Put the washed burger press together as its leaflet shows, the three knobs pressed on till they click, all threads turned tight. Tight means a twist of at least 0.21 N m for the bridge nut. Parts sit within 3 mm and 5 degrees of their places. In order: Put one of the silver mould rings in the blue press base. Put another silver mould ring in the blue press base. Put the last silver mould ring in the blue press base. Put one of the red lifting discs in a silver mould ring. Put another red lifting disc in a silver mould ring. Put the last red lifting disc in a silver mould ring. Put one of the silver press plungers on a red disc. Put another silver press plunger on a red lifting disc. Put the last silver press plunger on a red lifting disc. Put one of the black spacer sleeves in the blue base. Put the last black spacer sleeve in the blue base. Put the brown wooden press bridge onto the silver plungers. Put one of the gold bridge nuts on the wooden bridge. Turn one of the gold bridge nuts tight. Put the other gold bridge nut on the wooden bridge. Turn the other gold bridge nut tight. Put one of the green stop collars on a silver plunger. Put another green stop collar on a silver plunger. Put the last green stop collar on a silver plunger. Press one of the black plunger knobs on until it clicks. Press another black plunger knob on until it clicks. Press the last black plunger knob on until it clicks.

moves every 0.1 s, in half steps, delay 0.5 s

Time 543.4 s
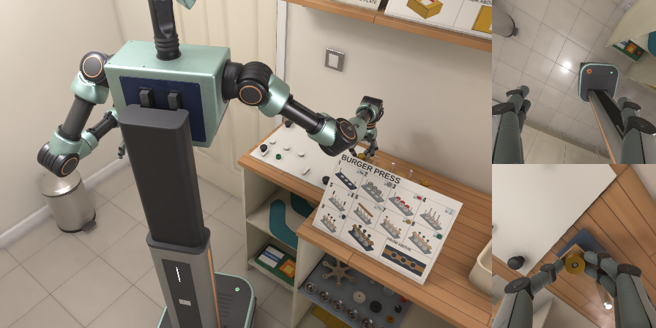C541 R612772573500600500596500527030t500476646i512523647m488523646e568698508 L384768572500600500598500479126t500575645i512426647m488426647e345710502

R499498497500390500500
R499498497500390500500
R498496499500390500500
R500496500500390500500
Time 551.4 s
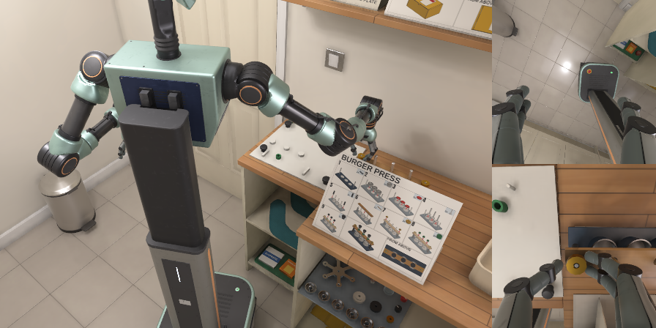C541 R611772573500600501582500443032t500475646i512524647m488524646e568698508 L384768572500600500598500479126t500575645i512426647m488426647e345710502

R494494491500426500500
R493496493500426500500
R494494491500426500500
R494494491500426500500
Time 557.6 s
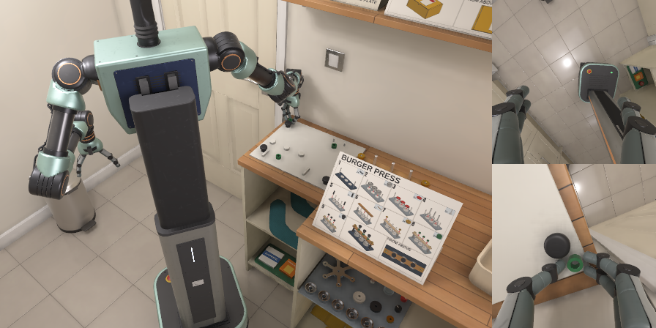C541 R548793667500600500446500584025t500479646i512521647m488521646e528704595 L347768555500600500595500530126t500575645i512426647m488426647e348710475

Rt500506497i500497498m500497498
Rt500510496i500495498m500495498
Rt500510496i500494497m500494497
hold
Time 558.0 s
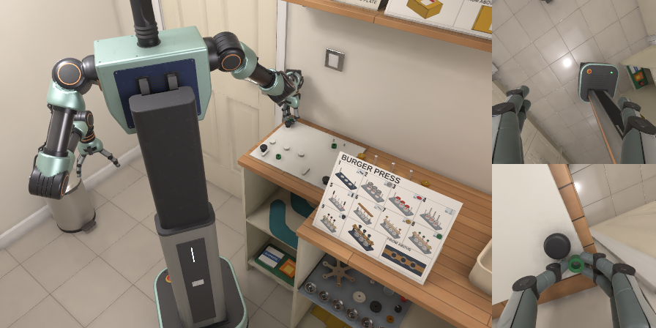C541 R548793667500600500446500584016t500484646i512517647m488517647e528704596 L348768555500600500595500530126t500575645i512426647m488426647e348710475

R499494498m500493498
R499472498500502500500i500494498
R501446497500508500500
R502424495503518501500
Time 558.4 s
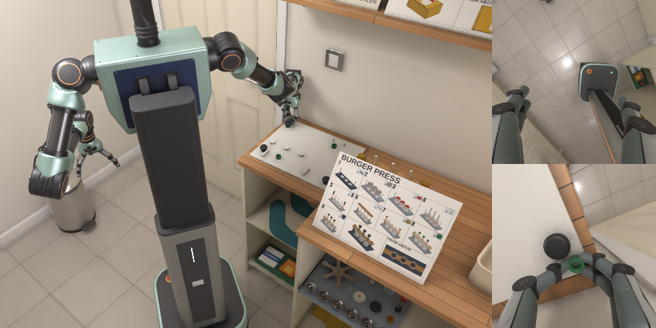C541 R548793667500600500446500584014t500485645i512516647m488517646e528704596 L347768555500600500595500530126t500575645i512426647m488426647e348710475

R503410492504524500500
R503402489503528501500
R502406487503530501500
R501418488503524501500
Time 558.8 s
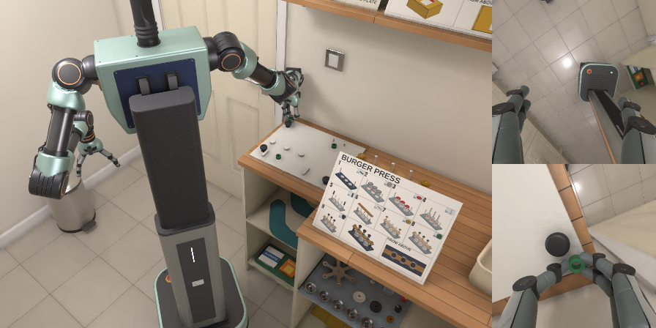C541 R548791667500600500447500585014t500486645i512516646m488517646e529704595 L348768555500600500595500530126t500575645i512426647m488426647e348710475

R501432488501516502500
R501458493
hold
hold
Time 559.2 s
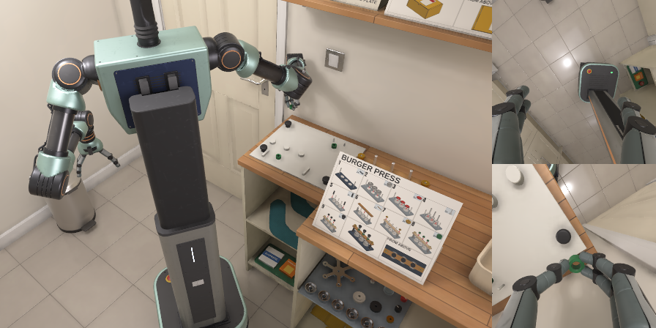C541 R549770665501600503464498593013t500486645i512516646m488516646e542695587 L348768555500600500595500530126t500575645i512426647m488426647e348710475

hold
B499499497
B496495488
B491490475
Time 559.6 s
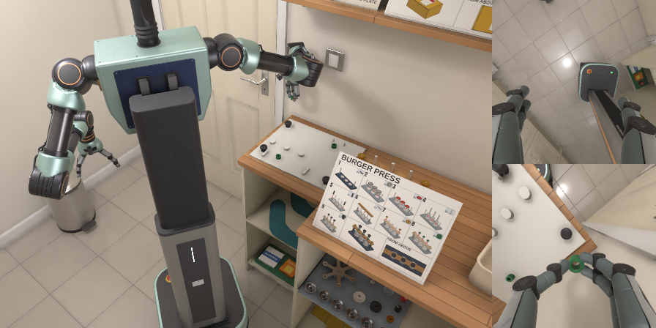C541 R549758664501600503474497596013t500486645i512516646m488516646e552681584 L348768555500600500595500530126t500575645i512426647m488426647e348710475

R504498495501500502500 B486485463
B482481452
B478477442
B476474435
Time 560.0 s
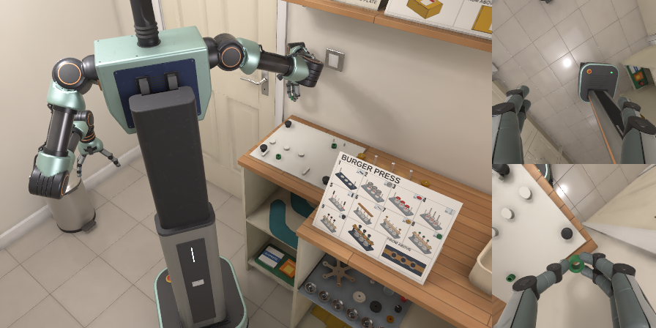C541 R550759663501600503474497597013t500486645i512516646m488516646e552682584 L348768555500600500596500529126t500575645i512426647m488426647e348710475

B473472428
B472472426
B471472425
R496496496 B473473428
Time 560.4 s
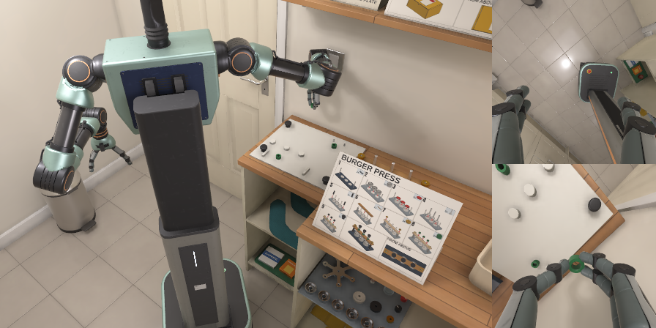C541 R575758642501600503487497599013t500486645i512516646m488516646e565681567 L361768561500600500599500517126t500575645i512426647m488426647e350710481

B475474431
B477476438
B481479447
B485483457
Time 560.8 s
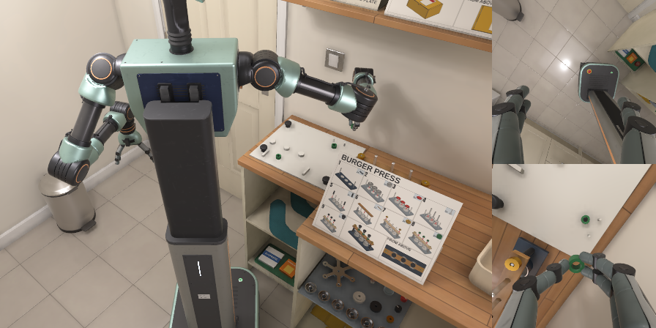C541 R613759600501600503509497600013t500486645i512516646m488516646e586681529 L386768567500600500600500495126t500575645i512426647m488426647e358710491

B489488469
B494494483
hold
hold
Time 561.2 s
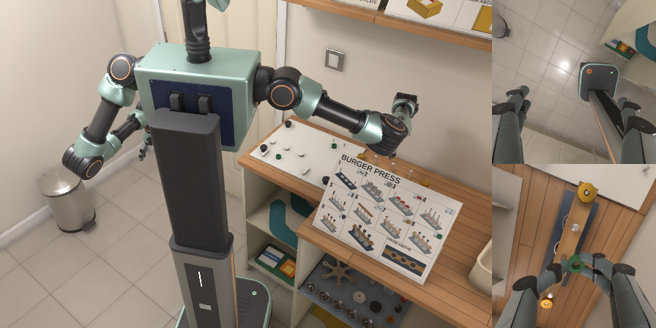C541 R638759554501600503528497596013t500486645i512516646m488516646e597681490 L409767567500600500597500475126t500575645i512426647m488426647e366710499

hold
hold
hold
hold
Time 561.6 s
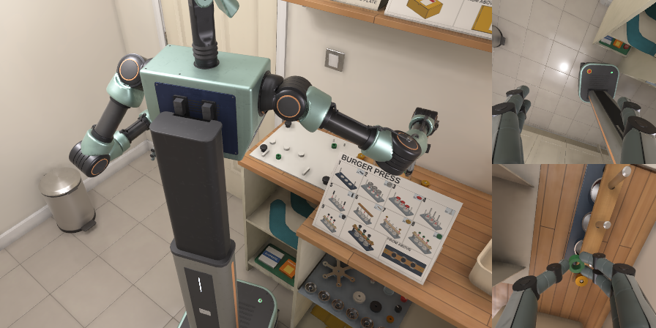C541 R645759534502600503536496593013t500486645i512516646m488516646e600681470 L418767566500600501594500467126t500575645i512426647m488426647e370710502

hold
hold
hold
hold
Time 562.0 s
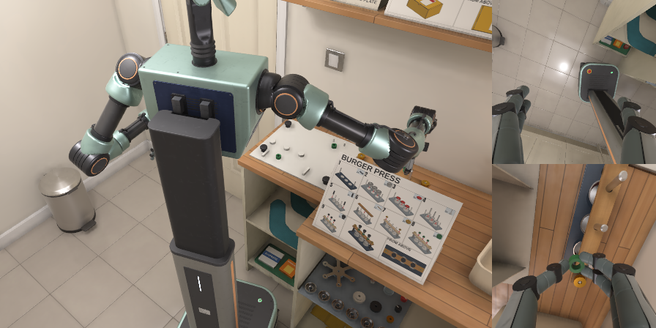C541 R644758536502600503536497593013t500486645i512516646m488516646e599681470 L417768567500600500595500467126t500575645i512426647m488426647e371710502

R513492511500520500500
R527490522500538500500
R527500527500540500500
R521510521500532500500
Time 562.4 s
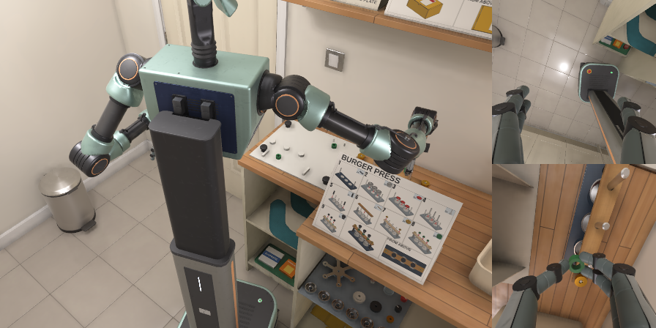C541 R644759535502600503536497593013t500486645i512516646m488516646e599681470 L417768567500600500595500467126t500575645i512426647m488426647e371710502

R510510512500518500500
R501504503
R497504496
R495510496
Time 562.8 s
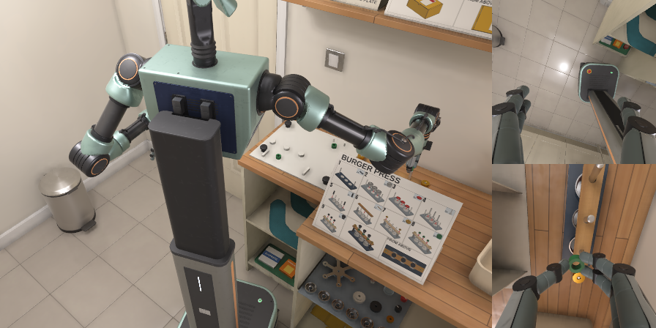C541 R648758539502600502552497585013t500486645i512516646m488516646e599686474 L417768567500600500595500467126t500575645i512426647m488426647e371710502

R497512496t500508497m500492497
R498512499
R497506501
R497500501
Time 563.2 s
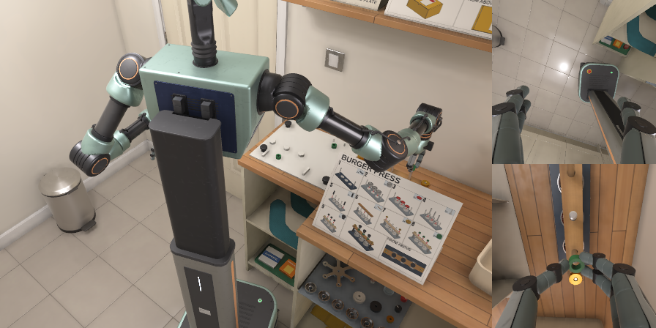C541 R651760541502600502562497579013t500486645i512516646m488516646e597691481 L417768567500600500595500467126t500575645i512426647m488426647e371710502

hold
hold
R496516498
R497536501
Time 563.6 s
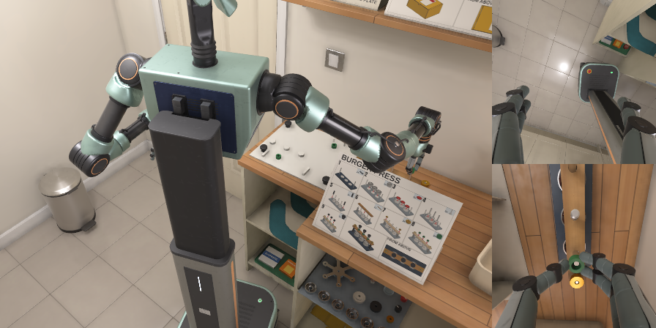C541 R651763541502600502561497579013t500486645i512516646m488516646e596692482 L417768567500600500595500467126t500575645i512426647m488426647e371710502

R497540501
R498534499t500506498i500496499m500495498
R496518498t500502500i500499500m500498500
Rt500499500i500501500m500501500
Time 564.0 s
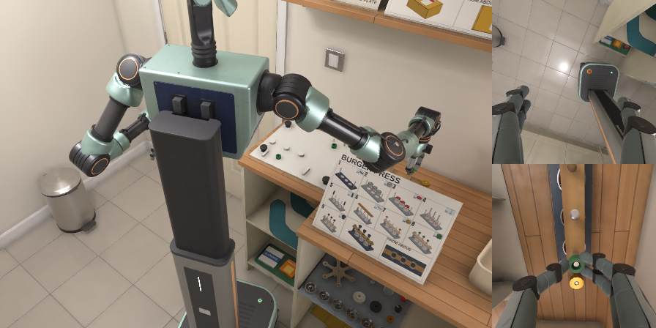C541 R651763541502600502561497579013t500486645i512516646m488516646e596692482 L417768567500600500595500467126t500575645i512426647m488426647e371710502

Rt500498500i500502500m500502500
R498496499t500497500i500503500m500503500
Rt500496500i500504500m500504500
R498496499t500494500i500505500m500505500
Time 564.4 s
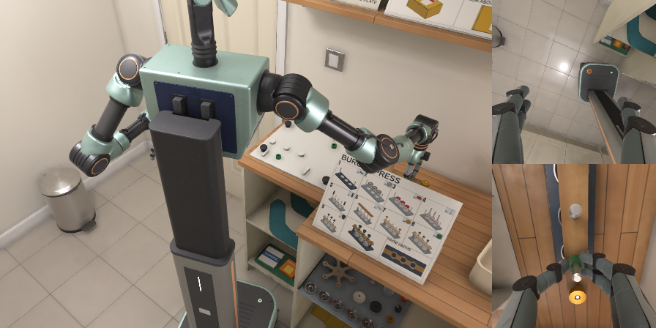C541 R651772541502600502561497579014t500485645i512516646m488516646e594697485 L418768567500600500595500467126t500575645i512426647m488426647e371710502

R498494499i500503500m500502500
R498472499m500501500
R496448498t500497500i500502500m500502500
R496436498497500501500t500496500i500504500m500503500
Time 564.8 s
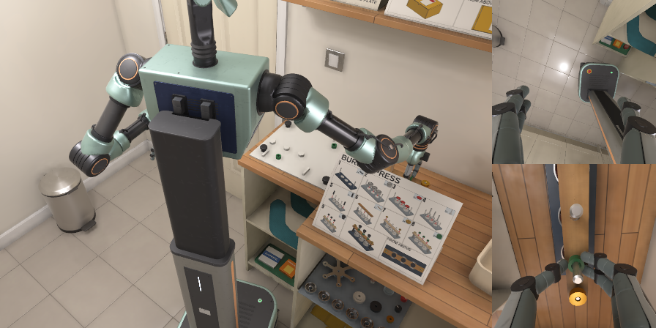C541 R651772541502600502561497579019t500483646i512518646m488519647e593697486 L417768567500600500595500467126t500575645i512426647m488426647e371710502

R499434497496500505500m500503500
R498456499
R498482499
hold
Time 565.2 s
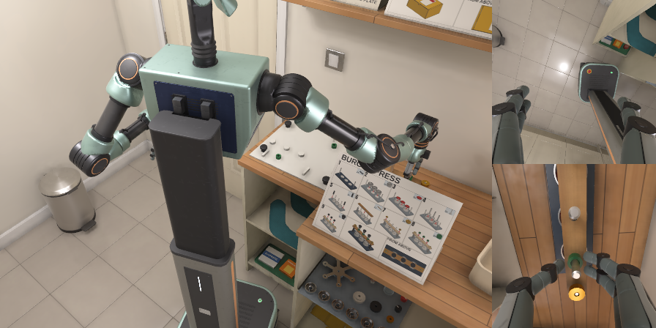C541 R651770541502600502562497579027t500478646i512522646m488522647e594696485 L417768567500600500595500467126t500575645i512426647m488426647e371710502

R498498499
hold
B499505504
B496515513
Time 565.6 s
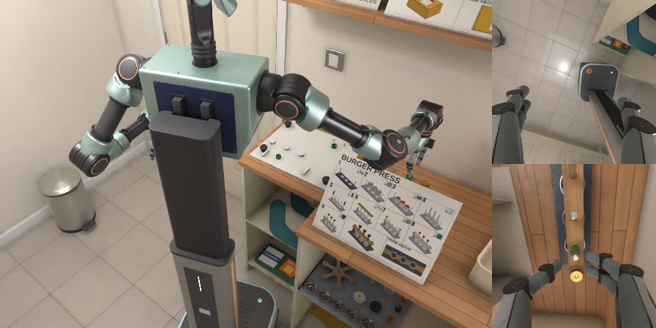C541 R650757541500600500561500579034t500474646i512525647m488525647e597690482 L417768567500600500595500467126t500575645i512426647m488426647e371710502

B493527522
B490537531
B487547539
B485553544
B484558549
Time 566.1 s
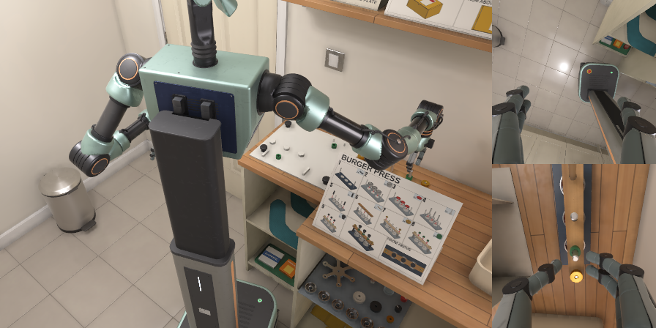C541 R650758542500600500561500579035t500474646i512526647m488525647e597690483 L417767566500600500595500468126t500575645i512426647m488426647e370710502

B483560551
B482562553
B482559551
B483556549
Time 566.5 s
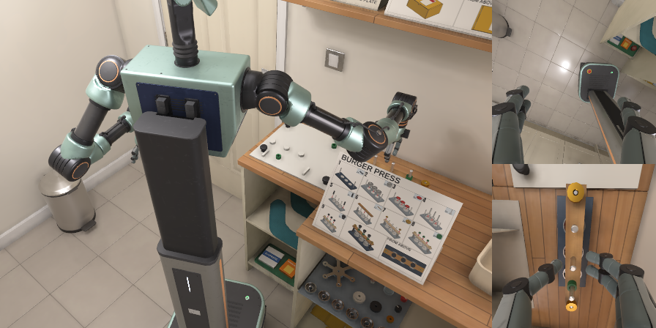C541 R633758556500600500555500583035t500474646i512526647m488525647e581690495 L399768563500600500597500475126t500575645i512426647m488426647e352709494

B486551544
B488544537
B490535530
B493525522
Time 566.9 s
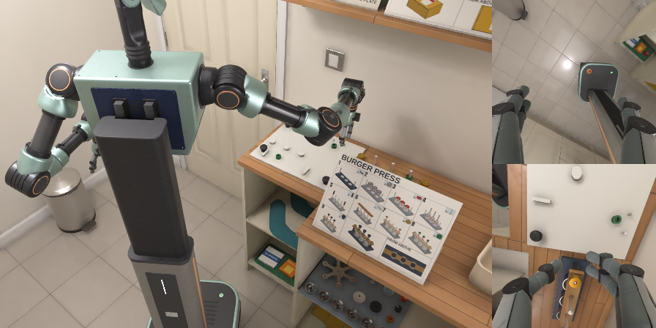C541 R594758581500600500542500591035t500474646i512526647m488525647e552690514 L361768553500600500600500490126t500575645i512426647m488426647e327710477

B497514512
hold
hold
hold
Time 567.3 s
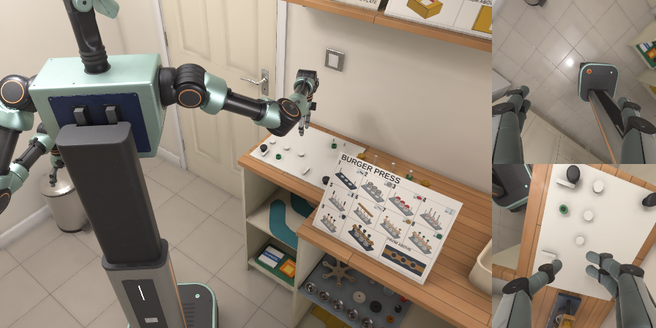C541 R550757600501600500527500596035t500474646i512526647m488525647e524690526 L325768536501600500600499506126t500575645i512426647m488426647e307710459

hold
hold
hold
R484524490
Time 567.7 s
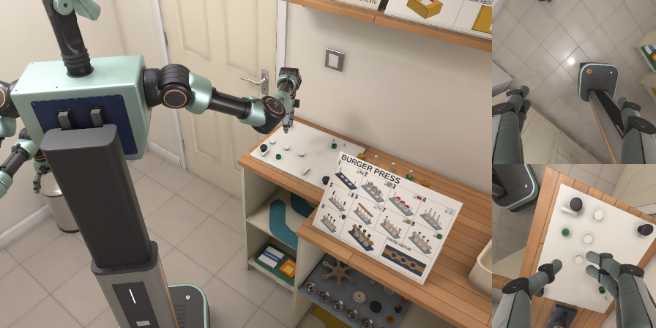C541 R538757604501600500523500597035t500474646i512526647m488525647e515690529 L315768530500600500599499510126t500575645i512426647m488426647e301710452

R476560486
R466584481
R464592481
R462588479
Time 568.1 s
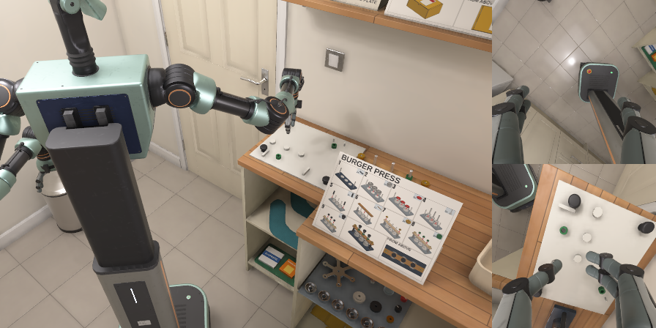C541 R540758605500600500523500597035t500474646i512526647m488525647e516690529 L317768531500600500600500510126t500575645i512426647m488426647e301710452

R468572483
R481540490
R493510495
hold
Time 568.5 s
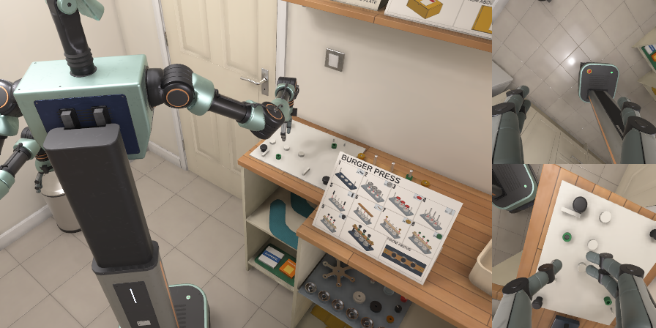C541 R535769602500600500523500597035t500474646i512526647m488525647e512696527 L317768530500600500600500510126t500575645i512426647m488426647e301710452

hold
hold
hold
R501514502
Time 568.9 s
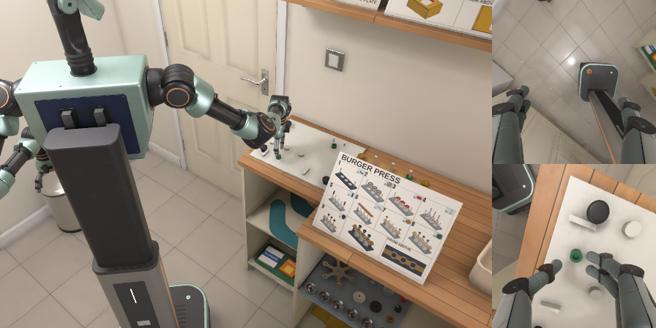C541 R528785599500600500523500597035t500474646i512526647m488525647e506704526 L317768530500600500600500510126t500575645i512426647m488426647e301710452

R503530503t500505500i500496500m500496500
R500536500t500506500i500495500m500495500
R499532498m500495500
R499518498t500506500i500495500m500495500
